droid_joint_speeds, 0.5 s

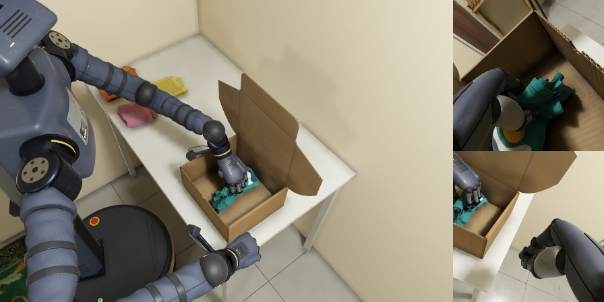R joints 103 91 -121 109 103 -32 -11, 476 -386 964, 1 22 -97, 94 34 9, 0, tips 13 41 124, 22 49 125, 4 51 125, -13 51 121, -28 53 109. L joints 44 3 -59 76 48 -61 -16, 526 -128 845, 1 -1 -100, -34 94 -1, 8, tips 17 -37 123, 20 -62 126, 5 -60 125, -13 -57 123, -28 -56 109. Torso joints 744. Base. Camera 347 -730 1933, 16 56 -81, 96 -27 0

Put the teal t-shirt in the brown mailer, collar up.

[0.00, 0.00, 0.00, 0.00, 0.01, 0.00, -0.01, 1.00, 0.000, 0.000, 0.000, 0.000, 0.000, 0.000, 0.000, 0.000, 0.000, 0.000, 0.000, 0.000, 0.000, 0.000, 0.000, -0.05, 0.12, 0.02, 0.14, 0.01, -0.02, 0.00, 1.00, 0.000, 0.000, 0.000, 0.000, 0.000, 0.000, 0.000, 0.000, 0.000, 0.000, 0.000, 0.000, 0.000, 0.000, 0.000, 0.000, 0.000, 0.000, 0.000]
